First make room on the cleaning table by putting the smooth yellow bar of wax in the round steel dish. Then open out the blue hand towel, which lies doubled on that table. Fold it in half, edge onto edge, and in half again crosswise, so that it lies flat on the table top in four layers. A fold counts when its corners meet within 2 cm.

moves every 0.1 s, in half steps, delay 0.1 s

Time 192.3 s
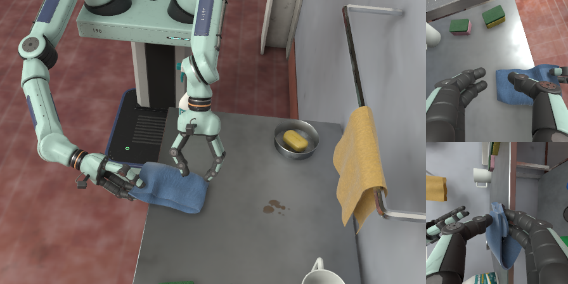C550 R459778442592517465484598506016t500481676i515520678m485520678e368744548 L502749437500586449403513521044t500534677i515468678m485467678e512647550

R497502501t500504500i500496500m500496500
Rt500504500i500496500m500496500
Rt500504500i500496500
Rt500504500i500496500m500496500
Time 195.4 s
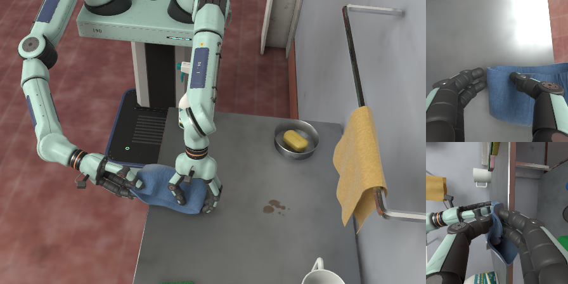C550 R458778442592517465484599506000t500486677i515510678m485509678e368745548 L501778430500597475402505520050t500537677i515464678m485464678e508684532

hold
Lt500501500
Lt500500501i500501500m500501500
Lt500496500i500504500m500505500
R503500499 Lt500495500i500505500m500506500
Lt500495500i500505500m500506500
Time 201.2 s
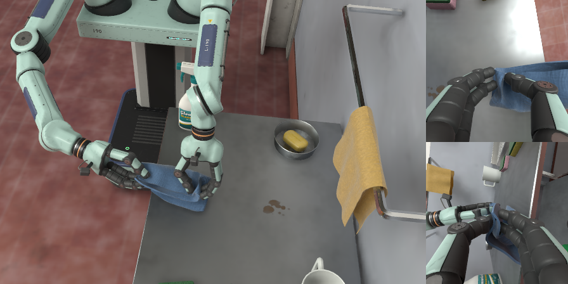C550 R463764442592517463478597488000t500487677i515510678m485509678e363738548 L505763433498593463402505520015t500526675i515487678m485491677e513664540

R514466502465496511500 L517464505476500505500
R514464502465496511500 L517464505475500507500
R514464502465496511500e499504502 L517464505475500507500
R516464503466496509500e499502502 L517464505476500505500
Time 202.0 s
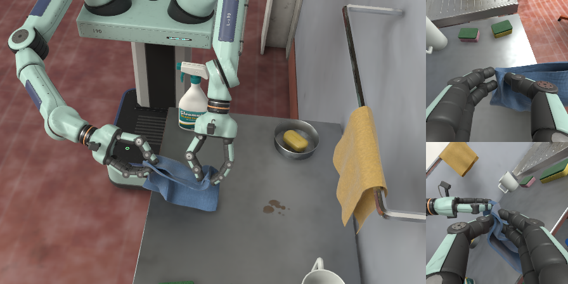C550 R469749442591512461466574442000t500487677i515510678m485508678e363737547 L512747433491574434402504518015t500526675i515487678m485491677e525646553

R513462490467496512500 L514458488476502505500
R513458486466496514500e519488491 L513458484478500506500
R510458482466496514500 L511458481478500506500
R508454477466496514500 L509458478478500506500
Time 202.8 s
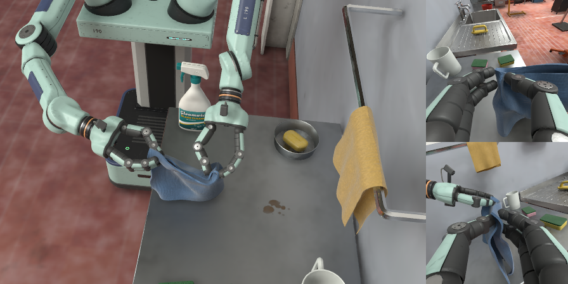C550 R474731434591511461460531414000t500487677i515510678m485508678e374728542 L516730424486550415402502517015t500526675i515487678m485491677e535645557

R506462476474498510500 L507468479486500503500e509504499
R504478486484498506500 L503480488490500502500e505504498
Le503502499
hold
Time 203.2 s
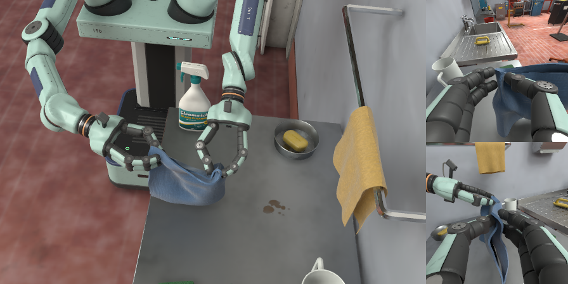C550 R475726430591511461460518410000t500487677i515510678m485508678e379724540 L516725421485544411401501517015t500526675i515487678m485491677e536646557

hold
hold
hold
hold
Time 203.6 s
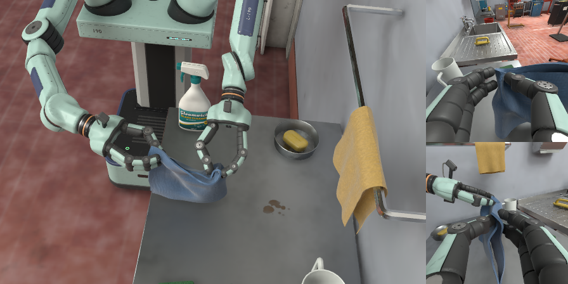C550 R475726430591511461459518410000t500487677i515510678m485508678e379724540 L516725421485544411401501517015t500526675i515487678m485491677e536646557

hold
hold
hold
hold
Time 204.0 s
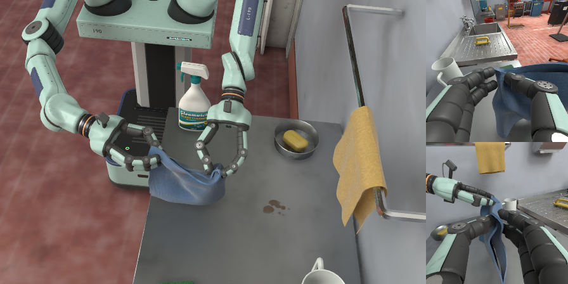C550 R475726430591511461459518410000t500487677i515510678m485508678e379724540 L516725421485544411401501517015t500526675i515487678m485491677e536646557

hold
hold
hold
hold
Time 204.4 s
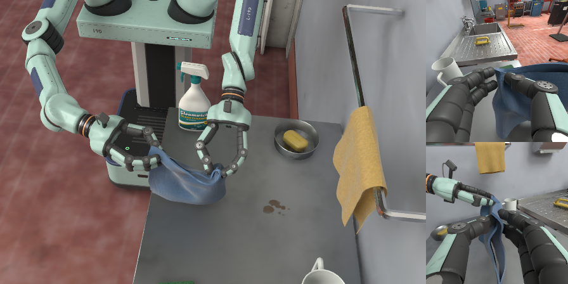C550 R475726430591511461459518410000t500487677i515510678m485508678e379724540 L516725421485544411401501517015t500526675i515487678m485491677e536646557

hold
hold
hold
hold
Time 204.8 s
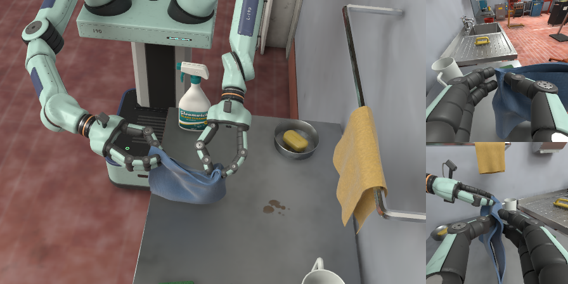C550 R475726430591511461459518410000t500487677i515510678m485508678e379724540 L516725421485544411401501517015t500526675i515487678m485491677e536646557

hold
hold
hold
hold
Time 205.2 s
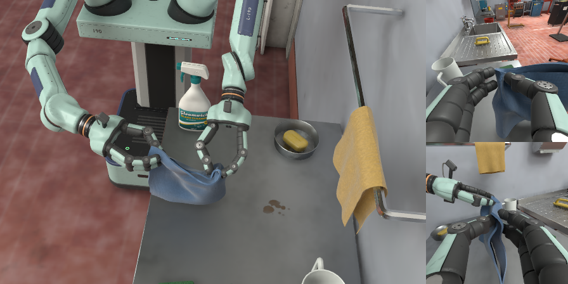C550 R475726430591511461459518410000t500487677i515510678m485508678e379724540 L516725421485544411401501517015t500526675i515487678m485491677e536646557

R499502497495500502500 L501504498490500502500
R500504496491498505500 L502508494478500506500
R501508492487498505500 L503514493471500507500
R502508490484498506500 L502514490466500507500
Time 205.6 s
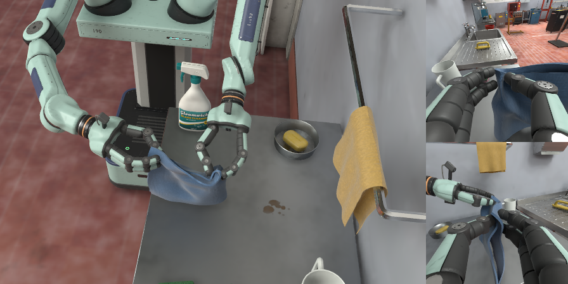C550 R475726429592511461460512409000t500487677i515509678m485508678e381724540 L517726420484532407401501517015t500526675i515487678m485491677e539650555

R498510488484500506500 L499514491464500508500
R498508488484498506500 L501514492464500508500
R499508491484498506500 L501512492466500507500
R501506494489500506500 L501510492472500505500e514556473
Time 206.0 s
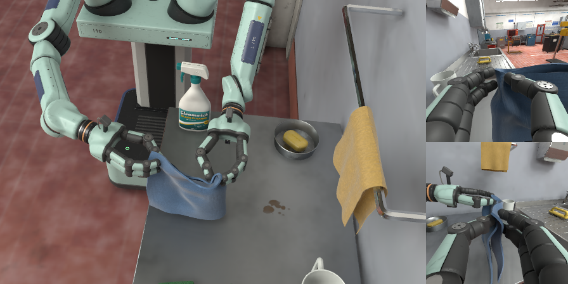C550 R475728427591510461461500408000t500487677i515509678m485508678e385724539 L517728418483508402401499517014t500526675i515487678m485491677e544661549

R501502498494500504500 L502506496483500504500e505534483
R500500500
L500498500497500501500
hold
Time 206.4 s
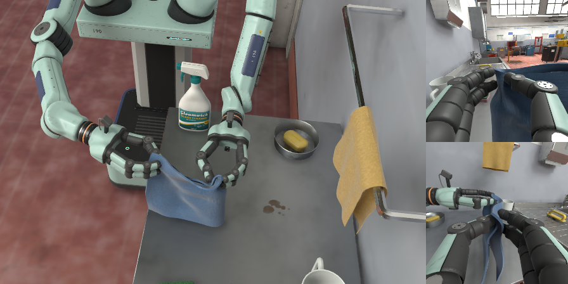C550 R475729427591511461461496408000t500487677i515509678m485508678e386723539 L517729418483501401401499517014t500526675i515487678m485491677e545665547

L500500500
hold
hold
hold
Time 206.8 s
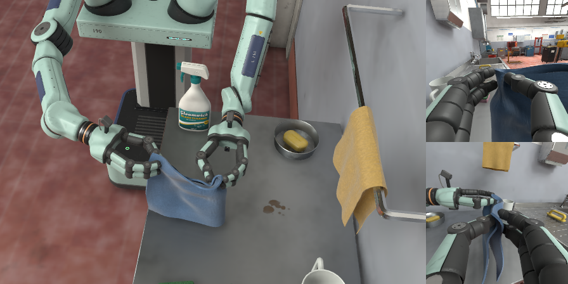C550 R475729427591511461461497408000t500487677i515509678m485508678e386723539 L517729418483500401401499517014t500526675i515487678m485491677e545666547

hold
hold
hold
hold
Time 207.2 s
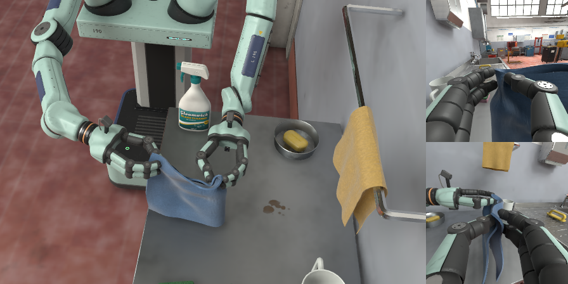C550 R475729427591511461461497408000t500487677i515509678m485508678e386723539 L517729418483500401401499517014t500526675i515487678m485491677e545666547

hold
hold
hold
hold
R502510501489500504500 L505520504495500502500
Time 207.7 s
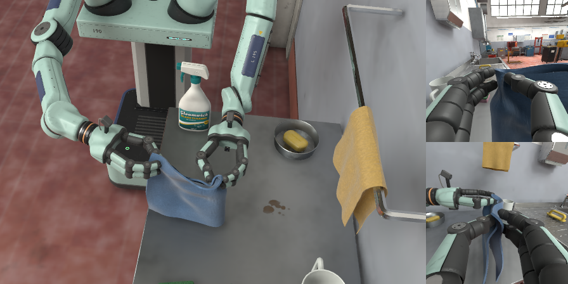C550 R475729427591511461461497408000t500487677i515509678m485508678e386723539 L517729418483500401401499517014t500526675i515487678m485491677e545666547

R505524504479498508500 L510538513490500502500
R510536513476498509500 L513546525
R513536525477498508500 L513536536
R511530540484498506500 L511526546
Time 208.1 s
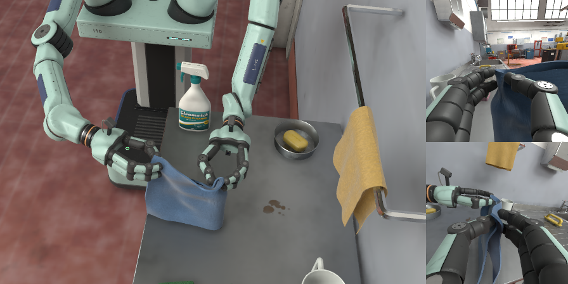C550 R477734428591511460462482409000t500487677i515509678m485508678e383729541 L519736421483496402401498517014t500526675i515487678m485491677e549672546

R512528549e451546518 L510524548
R513526551 L511526546
R511526550498500499500 L513526547502500501500
R511526550 L510526548504500500500
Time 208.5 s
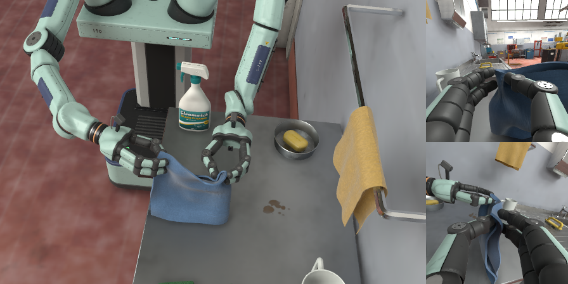C550 R479740438591510460463477410000t500487677i515509678m485508678e373738545 L521741431483496401401498517014t500526675i515487678m485491677e554672548

R513528551501498498500 L510526548507500499500
R511528550503498497500 L511528546508500497500e508484512
R512530549505500498500 L512528544510500498500
R510532548507500499500 L510530543512500497500
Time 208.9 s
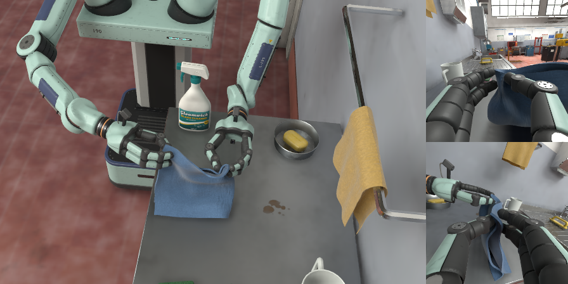C550 R481746448591510460463478410000t500487677i515509678m485508678e365744549 L524747441483502401401499517014t500526675i515487678m485491677e556670551

R510532548507500499500 L512530544512500497500
R513534547508500497500 L512530544514500497500
R513534547508500497500 L510530543514500497500
R511534546508498497500 L510530541515500496500
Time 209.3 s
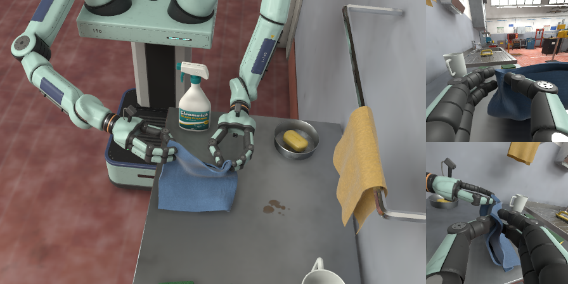C550 R484753458591510460462484409000t500487677i515509678m485508678e360747552 L526754450483511402401499517014t500526675i515487678m485491677e558667554

R511534546508500497500 L510530542515500496500
R511534546508500497500 L510530543515500496500
R510530541508500497500 L508526538514500497500
R504518526 L505516524
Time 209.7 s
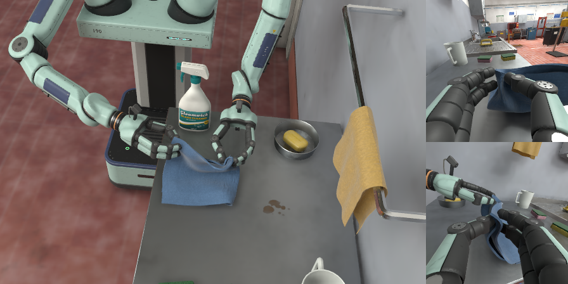C550 R486760468591510460461490408000t500487677i515509678m485508678e356750555 L528760459484522404401500516014t500526675i515487678m485491677e559664556

R502506510e499512506
Re503510503
R500500500 L500500500
hold
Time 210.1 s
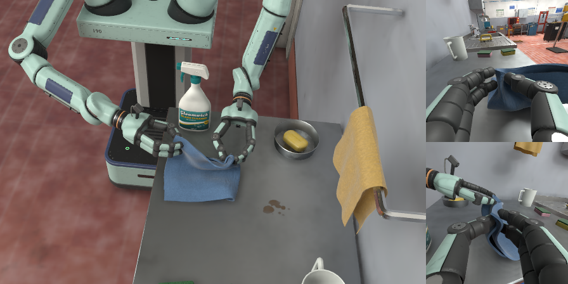C550 R487762470591510461461491408000t500487677i515509678m485508678e356752556 L528762461484524404401500516014t500526675i515487678m485491677e559663556

hold
hold
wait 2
R499500493511502496500 L498500495507500499500
R497500486522504494500 L498500490512500497500e474472500
